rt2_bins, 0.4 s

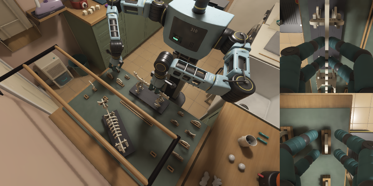R 392 -341 928, 0 -21 -98, -100 0 0, 24, tips 19 -20 131, 19 20 131, -19 20 131, -19 -20 131. L 425 38 1047, 1 -1 -100, 100 0 1, 0, tips 19 8 130, 19 -7 131, -19 -7 130, -19 9 130. Base. Camera 778 194 1661, -39 -30 -87, -63 78 1

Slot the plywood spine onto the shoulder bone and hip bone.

0 127 128 127 128 128 128 200 128 128 128 128 128 128 128 128 128 128 128 128 127 128 119 128 127 128 255 128 128 128 128 129 128 128 128 129 128 128 128 128 128 128
